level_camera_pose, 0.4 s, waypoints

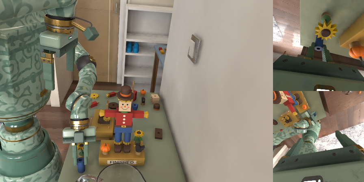R -183 241 500, -9 100 1, -12 0 -99, 110. L -152 587 520, 9 89 -45, 98 -1 18, 25. Base. Camera 635, 4 48 88, 100 -8 0
R454560375491600501488500401110 L462647380509589455598499518025 B500500500

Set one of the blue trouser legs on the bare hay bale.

L462643380509589455598499518020
